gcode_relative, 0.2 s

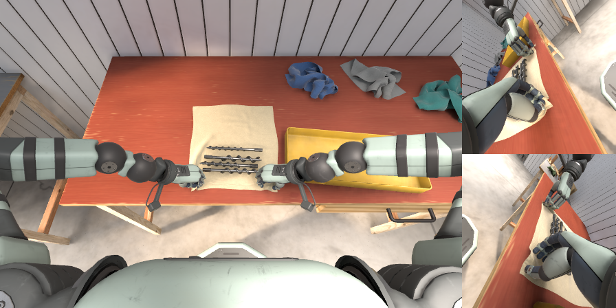R 352 -115 863, 0 0 -100, 31 95 0, 25, tips 12 20 105, 18 58 106, 3 56 105, -10 57 102. L 352 116 860, 1 -1 -100, -30 95 -1, 0, tips 14 -43 97, 17 -51 103, 3 -49 102, -10 -53 103. Base. Head 0 62. Camera 117 0 1514, 47 0 -88, 0 -100 0

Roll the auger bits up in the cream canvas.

T1 G91 G1 X1.1 Y1.3 Z-0.8 A0.0 B0.0 C0.0 S15.4
T1 M100 (thumb) 0.9 2.1 0.1
T1 M100 (index) 0.0 -2.9 0.2
T1 M100 (middle) -0.2 -3.0 0.0
T1 M100 (ring) 0.0 -3.5 0.0
T2 G91 G1 X1.0 Y-1.5 Z-0.7
T2 M100 (thumb) -0.1 -2.4 -0.7
T2 M100 (index) -0.2 1.9 -0.6
T2 M100 (middle) 0.5 1.1 0.1
T2 M100 (ring) 0.0 1.7 0.1
